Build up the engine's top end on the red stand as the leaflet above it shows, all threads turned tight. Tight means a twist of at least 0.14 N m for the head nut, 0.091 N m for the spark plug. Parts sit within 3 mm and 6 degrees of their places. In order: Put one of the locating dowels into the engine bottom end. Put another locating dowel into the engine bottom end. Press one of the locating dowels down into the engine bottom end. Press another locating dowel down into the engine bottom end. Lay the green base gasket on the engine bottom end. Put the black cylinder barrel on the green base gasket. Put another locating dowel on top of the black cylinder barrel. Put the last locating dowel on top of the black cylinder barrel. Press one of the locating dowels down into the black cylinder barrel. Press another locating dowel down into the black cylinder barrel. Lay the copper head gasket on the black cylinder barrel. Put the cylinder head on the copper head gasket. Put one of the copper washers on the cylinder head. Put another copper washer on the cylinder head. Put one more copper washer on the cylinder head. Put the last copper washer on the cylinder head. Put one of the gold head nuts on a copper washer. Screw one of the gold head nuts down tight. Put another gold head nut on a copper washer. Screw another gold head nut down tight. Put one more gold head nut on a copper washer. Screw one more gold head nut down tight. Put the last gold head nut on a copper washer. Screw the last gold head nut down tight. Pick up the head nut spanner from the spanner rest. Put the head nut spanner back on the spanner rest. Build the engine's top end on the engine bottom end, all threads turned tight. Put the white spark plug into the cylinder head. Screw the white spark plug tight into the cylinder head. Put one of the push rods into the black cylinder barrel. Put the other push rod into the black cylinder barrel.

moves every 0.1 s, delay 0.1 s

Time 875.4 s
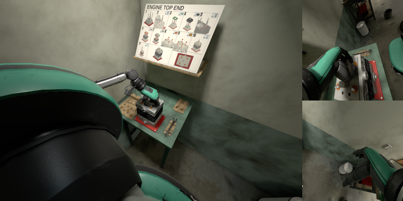C545 R644536223501600500568499573096t515488623i521606624m504606625r487607622l472604602e601550153 L499615349500600500403500522002t521466607i518443609m507455563r490457556l478458551e408565310 E543545

hold
hold
hold
hold
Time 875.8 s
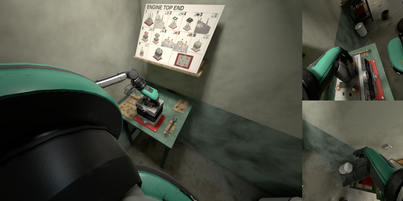C545 R644536223501600500568499573096t515488623i521606624m504606625r487607622l472604602e601550154 L499615349500600500403500525002t520466607i518443609m507455563r490457556l478458551e409565310 E543545

L501502497
L499502498t498479486i505520485
Lt499492496i502508496
L499502498t500501500i500499500
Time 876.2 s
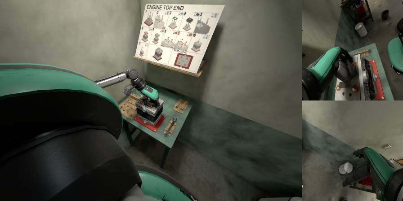C545 R644537223501600500568499573096t515488623i521606624m504606625r487607622l472604602e601550154 L499615349500600500403500525002t520466607i518443609m507455563r490457556l478458551e408565310 E543545

Lt500502500e499496501
Lt500503500i499498500
Lt500503500i499498500
Lt500505500i499493500m500501502r500501501l500501501
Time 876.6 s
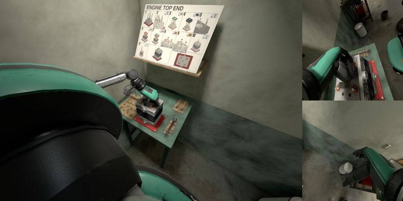C545 R644537223501600500568499573096t515488623i521606624m504606625r487607622l472604602e601550154 L498615349500600499403500526005t520468607i518441609m507455563r490457556l478458551e408565311 E543545

Lt499503500i499492500m500501505r500501502l501502503
Lt498501500m500502507r500500505l501502505
Lt498499500i500499500m500501507r500501504l500501504
L500499500500499500500i500502500m500500506r500502506
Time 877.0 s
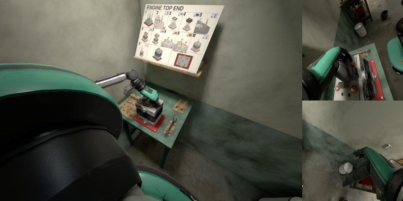C545 R644537223501600500568499573096t515488623i521606624m504606625r487607622l472604602e601550154 L498616348500600499403500526012t519472607i517434608m507456568r490458558l479460554e408565310 E543545

L500499500500491500500r500501505l500500502
L499499500500481500500r500500504
L499500500500476500500r500500502l501500502
L499500500501477500500t500498500i501503500l501500502
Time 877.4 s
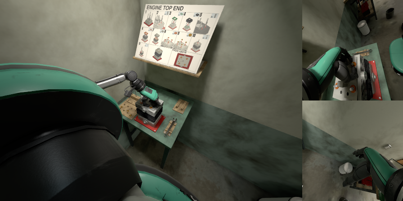C545 R644537223501600500568499573096t515488623i521606624m504606625r487607622l472604602e601550154 L498615348500600499401500514010t518471607i517435608m507457574r490460565l478461557e406566308 E543545

L500500500501485500500t500496500i501506500
Lt500496500l500500501
Lt499497500i500506500
Lt500498499i500501499
